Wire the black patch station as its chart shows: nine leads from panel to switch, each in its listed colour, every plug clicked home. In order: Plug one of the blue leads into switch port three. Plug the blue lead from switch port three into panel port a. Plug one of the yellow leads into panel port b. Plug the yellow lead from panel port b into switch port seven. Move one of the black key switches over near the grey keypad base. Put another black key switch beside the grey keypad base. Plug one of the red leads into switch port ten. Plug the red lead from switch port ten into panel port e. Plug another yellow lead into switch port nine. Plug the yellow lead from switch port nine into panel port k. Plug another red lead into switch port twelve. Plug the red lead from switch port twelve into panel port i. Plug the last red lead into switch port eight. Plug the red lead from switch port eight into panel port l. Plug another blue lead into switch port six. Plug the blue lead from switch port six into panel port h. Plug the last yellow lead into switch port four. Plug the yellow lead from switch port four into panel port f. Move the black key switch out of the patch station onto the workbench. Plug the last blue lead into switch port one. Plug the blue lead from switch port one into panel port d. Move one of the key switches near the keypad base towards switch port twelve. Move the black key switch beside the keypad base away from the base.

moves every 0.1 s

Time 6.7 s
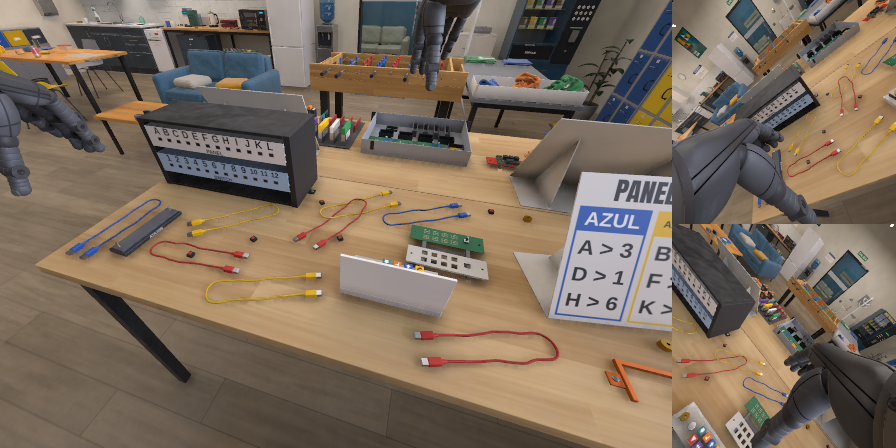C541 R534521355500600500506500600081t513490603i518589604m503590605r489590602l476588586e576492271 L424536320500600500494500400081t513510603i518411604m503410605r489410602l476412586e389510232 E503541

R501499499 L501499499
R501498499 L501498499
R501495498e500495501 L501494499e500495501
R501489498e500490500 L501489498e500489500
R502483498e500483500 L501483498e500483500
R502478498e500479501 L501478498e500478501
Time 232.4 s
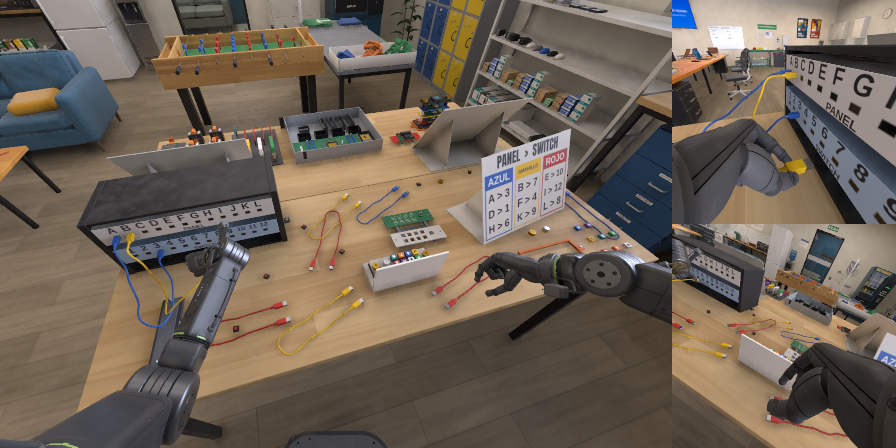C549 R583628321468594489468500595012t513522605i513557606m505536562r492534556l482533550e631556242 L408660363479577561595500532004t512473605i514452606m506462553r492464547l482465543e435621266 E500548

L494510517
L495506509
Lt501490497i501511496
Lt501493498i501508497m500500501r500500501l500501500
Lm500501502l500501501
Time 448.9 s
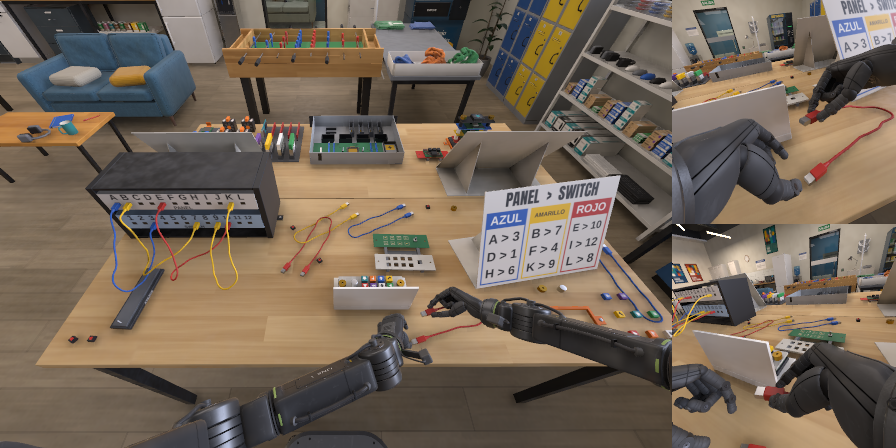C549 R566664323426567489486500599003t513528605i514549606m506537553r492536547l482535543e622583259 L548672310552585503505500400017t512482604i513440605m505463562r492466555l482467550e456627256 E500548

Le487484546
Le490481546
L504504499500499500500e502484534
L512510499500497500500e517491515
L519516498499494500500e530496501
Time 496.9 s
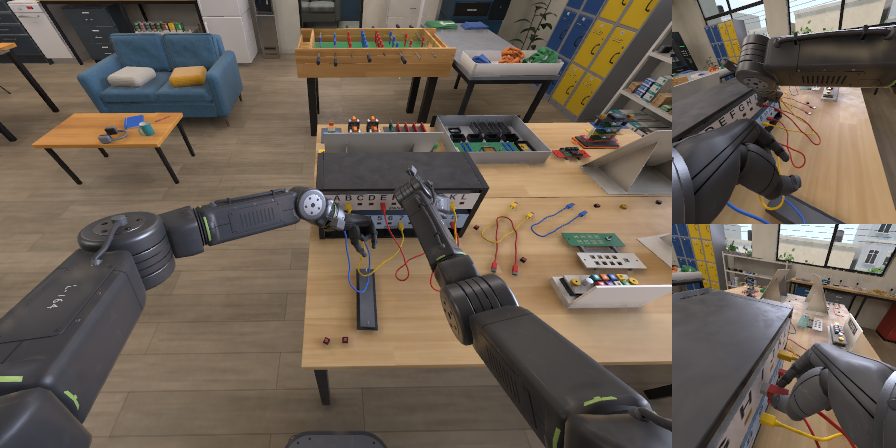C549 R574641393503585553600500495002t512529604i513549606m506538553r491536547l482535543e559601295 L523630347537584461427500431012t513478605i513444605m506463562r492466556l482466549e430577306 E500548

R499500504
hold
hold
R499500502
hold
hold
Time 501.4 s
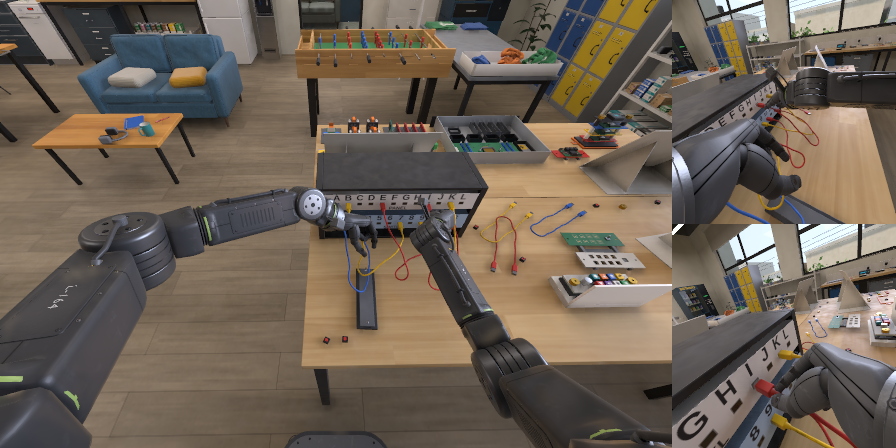C548 R574642389485558580598500519000t510530604i514545606m505537556r492533551l482533546e571617276 L523630347537584461427500431012t513478605i513444605m506463562r492466556l482466549e430577307 E500548

R496500513m500500498r500500498
R496500515m500500498r500500498l500501498
R495500517
R495501519
R495501517
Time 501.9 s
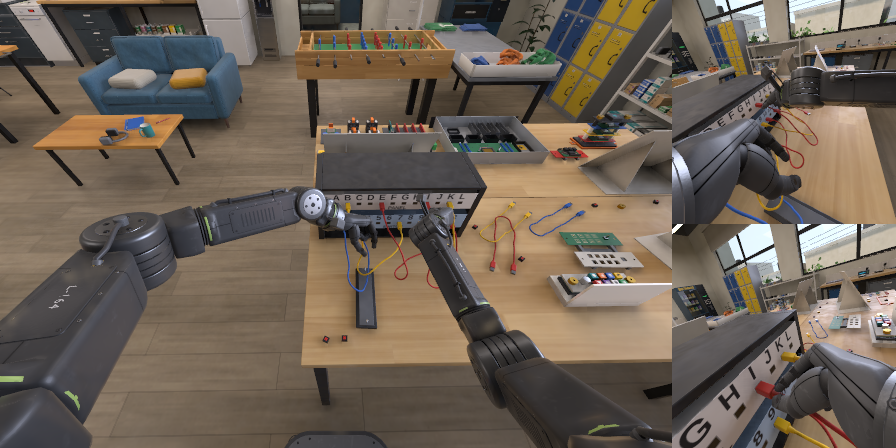C548 R574642392485558580598500518000t510529604i514544605m506537554r492533548l482534544e570615280 L523629348537584461427500431012t513478605i513444605m506463562r492466556l482466549e430577308 E500548

R494502516m500501499r500501499l500501499
hold
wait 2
Rr500501500
R494503513 L491503504499497500500
R495502508 L478504500499492499500
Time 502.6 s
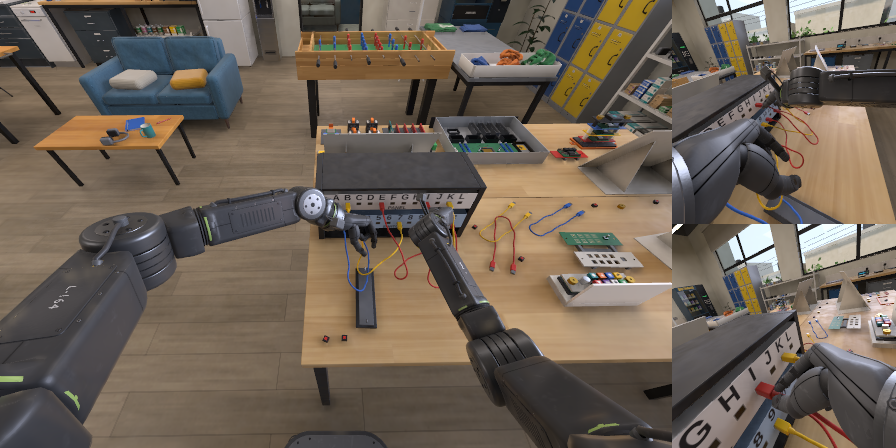C548 R574641393485558580598500518000t510529604i514544605m506538553r492535548l482535543e569615281 L522629348537584461428500431012t513478605i513444605m506463562r492466556l482466549e429577308 E500548

R496502503 L463505497499486498500
R496501499r499501499 L453504494499482498500
R496501498t504512497i502490496m500500501r499501500 L445504490498479498500
Rt503504498i501498498m500499504r500500501l501499503 L438504484498476497500
R497499498t502495500i499507499m500498507r500498506l501498506 L433503480498473497500
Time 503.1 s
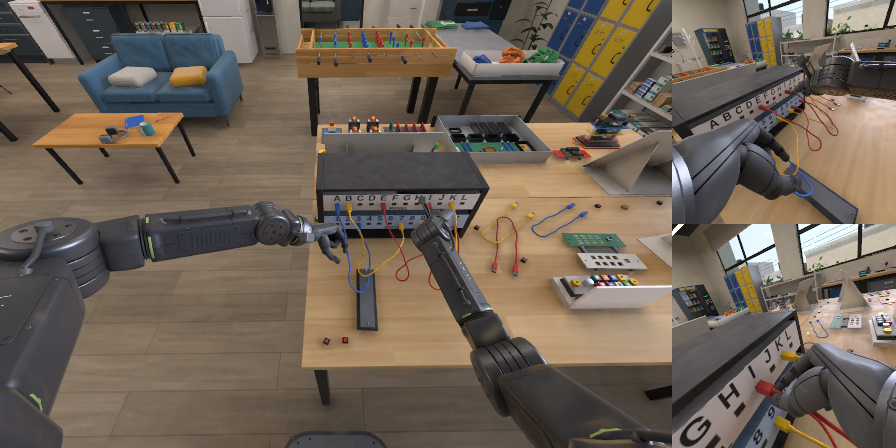C549 R574642389485558580598500519000t511531604i514546606m506538554r491536548l482535543e571617275 L503631343548583472449500414012t513478605i513444605m506463562r492466556l482466549e409572297 E500548

R498497496t502492500i499510499m500499505r500498507l500499504 L430503479498471496500
R499493491t501491501i499510500 L429503479498470496500
R502490486t500495500m500500502r500500503l500500501e510503490 L428504479499470497500
R504487480t500498500i500502500 L429504479500470497500
R506483475m500500502l500500501 L432505481500471498500
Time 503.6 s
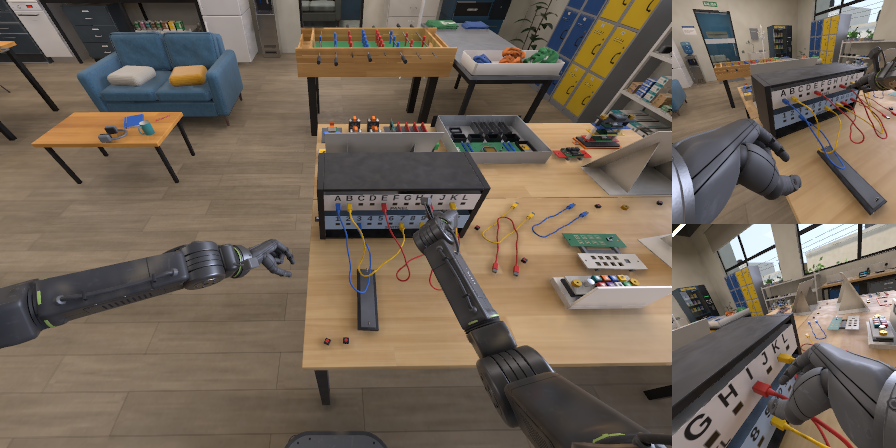C549 R575639385485558580598500519012t513522604i513557605m506536560r492534555l482533548e575618271 L473632334561579495492500400012t513478605i513444605m506463562r492466556l482466549e387577270 E500548

R507479470i500499500m500500502l500500501 L436505483500473498500
R507476466l500500501 L443504485500476498500
R506479470 L449504486500479498500
R504487481 L456503488500481498500
Rl501500501 L467502490500485498500
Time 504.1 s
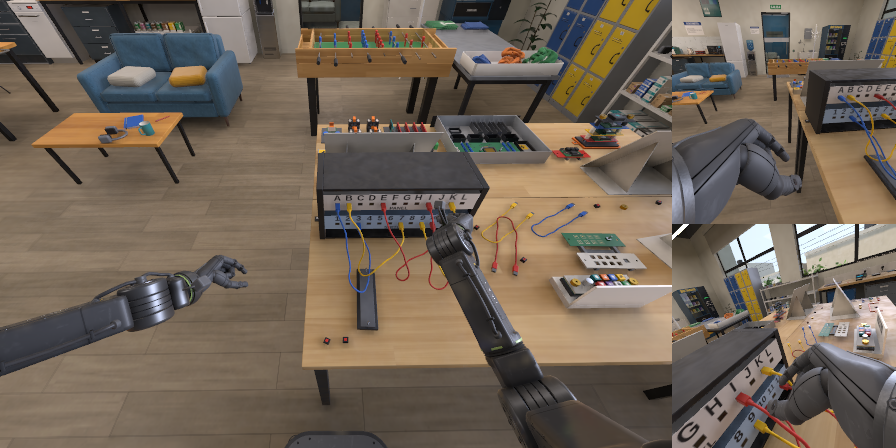C549 R577630373485558580598500519012t513522604i513556605m506536562r492534555l482533549e580621262 L448634329561577517527500404012t513478605i513444605m506463562r492466556l482466549e378572251 E500548

L482501495
hold
hold
R501499499
hold
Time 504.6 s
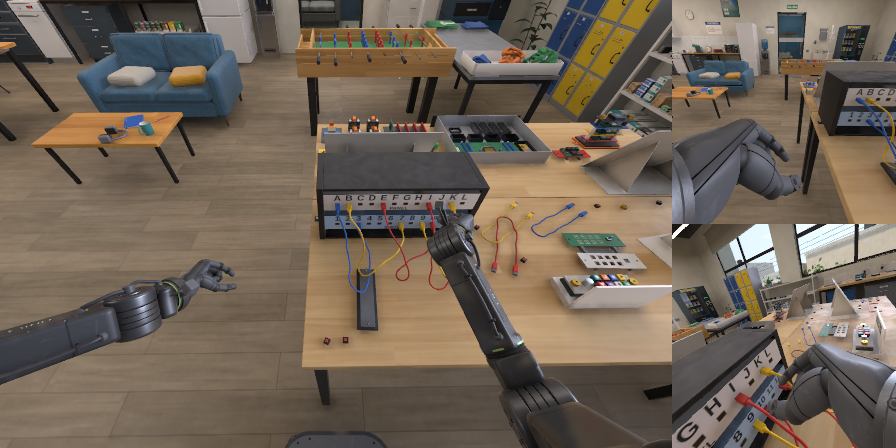C549 R577630373485558580598500519012t513522604i513556605m506536562r492534555l482533550e580621261 L443635328561576522534500406012t513478605i513444605m506463562r492466556l482466549e377570248 E500548

hold
hold
R502500499 L501500498
hold
L502500499
R502499499
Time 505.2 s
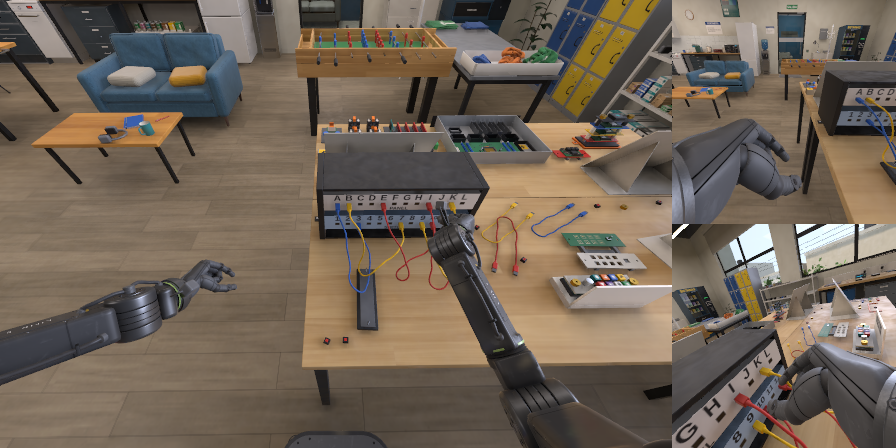C549 R578630373485558580598500519012t513522604i513556605m506536562r492534555l482533550e580621261 L443635328561576522534500406012t513478605i513444605m506463562r492466556l482466549e377570248 E500548

L501499499
hold
hold
B501494496
B502485489
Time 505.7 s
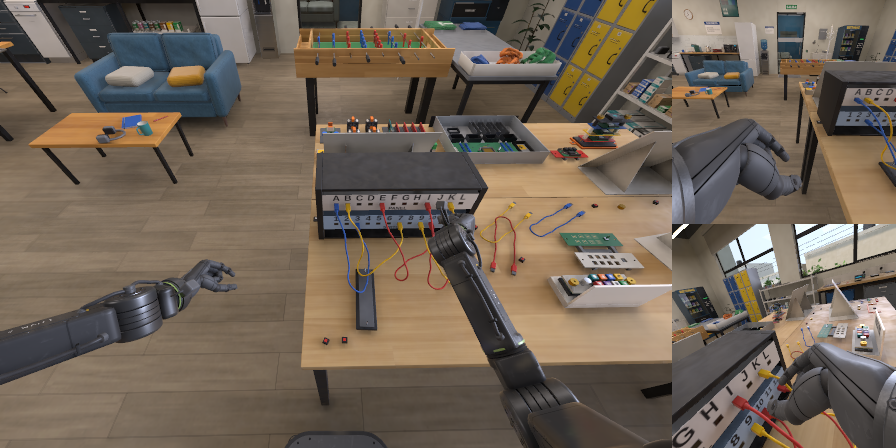C549 R578629373485558580598499519012t513522604i513556605m506536562r492534555l482533550e581621262 L444635328561576522534500406012t513478605i513444605m506463562r492466556l482466549e377570248 E500548

B503474482
B504463475
B505454469
R504501499 B505446463
B506441459
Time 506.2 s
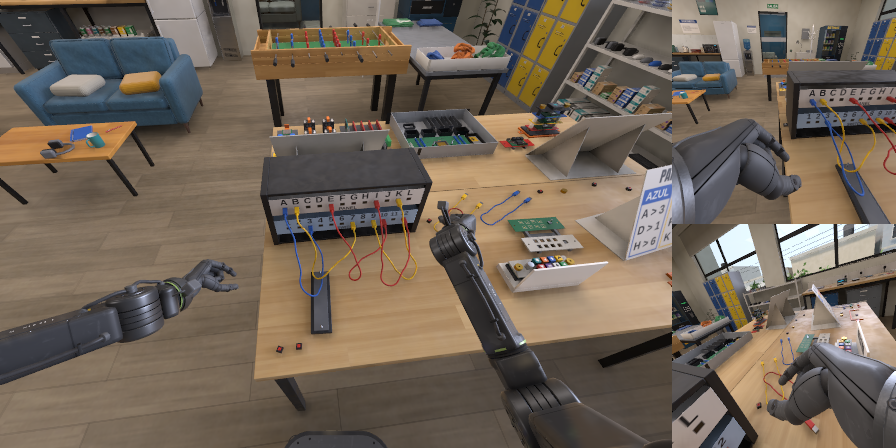C549 R579630373485558580598500519012t513522604i513556605m506536562r492534555l482533550e577621261 L444635328561576522534500406012t513478605i513444605m506463562r492466556l482466549e374570245 E500548

B506437457
B506436456
B506436455
B506437456
B506441459
